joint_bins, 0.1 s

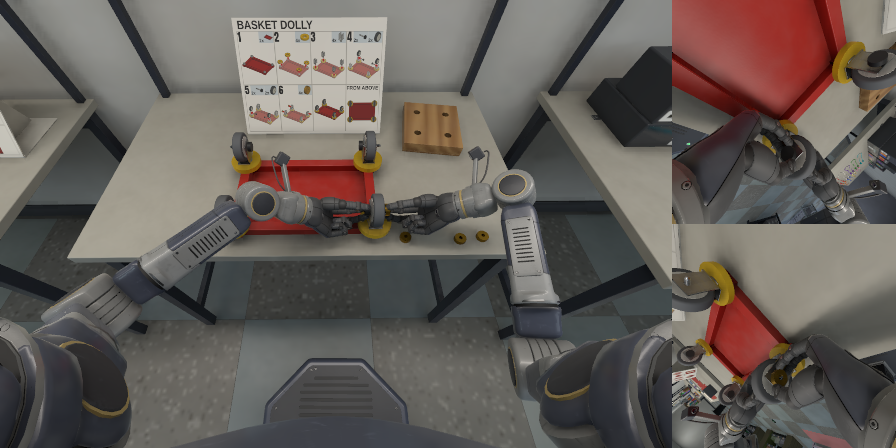R joints 54 29 -50 85 77 -93 87, 471 -123 86, -4 100 0, 25 1 -97, 20, tips 15 29 124, 23 64 125, 6 64 125, -9 41 58, -21 40 53. L joints 44 45 -88 93 79 -47 118, 469 -61 86, 4 -100 1, -27 -1 96, 18, tips 16 -30 124, 25 -63 125, 6 -62 125, -10 -43 56, -22 -42 51. Torso joints 551. Base. Head 0 57. Camera 102 0 599, 54 0 -84, 0 -100 0

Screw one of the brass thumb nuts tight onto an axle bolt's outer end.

121 135 129 119 134 119 144 13 128 129 127 128 128 128 128 128 128 128 129 127 128 128 128 135 121 122 132 115 140 115 8 128 128 128 128 128 128 128 128 128 128 128 128 128 128 128 128 128 128 128 128 128
